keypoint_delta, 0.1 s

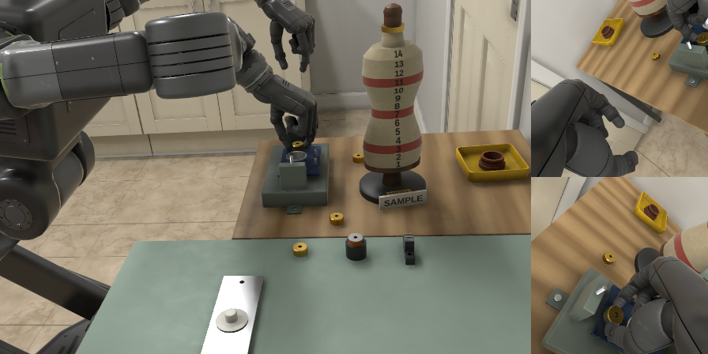R 11 460 959, -1 100 0, 99 1 -10, 7, tips 14 32 124, 16 64 125, 7 43 70, -9 40 62, -21 39 56. L 20 380 1170, 0 100 0, -80 0 60, 18, tips 15 -24 125, 16 -70 126, 6 -44 74, -10 -41 66, -22 -39 60. Base. Camera 518, -5 48 88, 99 10 0

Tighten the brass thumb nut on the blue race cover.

R501499502511500508489500488t504515496i502488496m500500497r500500497l501501499 L500500500504500498497499503t500500500i500500500m500500500r500500500l500500500 B500500500
